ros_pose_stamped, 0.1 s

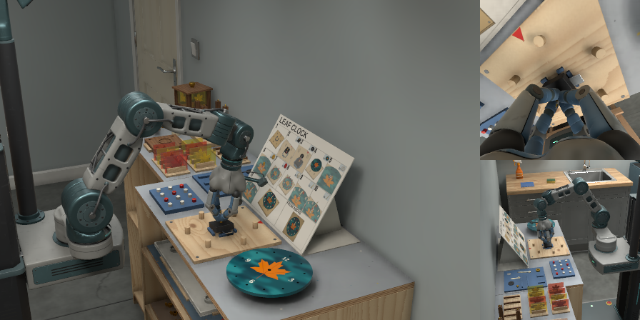R 439 -121 51, -13 11 -98, -98 -17 11, 1, tips 0 -11 157, 6 0 154, 0 10 156, -15 0 159. Base. Camera -188 -1594 871, 39 84 -38, 91 -42 0
pose: {position: {x: 0.4389, y: -0.1208, z: 0.0506}, orientation: {x: 0.761, y: -0.642, z: -0.087, w: 0.002}}
gripper: {position: 0.0013}
thumb: {thumb_x: 0.0000, thumb_y: -0.0108, thumb_z: 0.1568}
index: {index_x: 0.0055, index_y: 0.0000, index_z: 0.1539}
middle: {middle_x: 0.0000, middle_y: 0.0095, middle_z: 0.1562}
ring: {ring_x: -0.0149, ring_y: 0.0000, ring_z: 0.1591}
base: {forward: 0.0000, left: 0.0000, turn_left: 0.000}

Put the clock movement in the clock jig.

pose: {position: {x: 0.4386, y: -0.1198, z: 0.0497}, orientation: {x: 0.797, y: -0.598, z: -0.088, w: 0.006}}
gripper: {position: 0.0000}
thumb: {thumb_x: 0.0000, thumb_y: 0.0002, thumb_z: 0.1512}
index: {index_x: -0.0058, index_y: 0.0000, index_z: 0.1470}
middle: {middle_x: 0.0000, middle_y: -0.0061, middle_z: 0.1475}
ring: {ring_x: 0.0070, ring_y: 0.0000, ring_z: 0.1470}
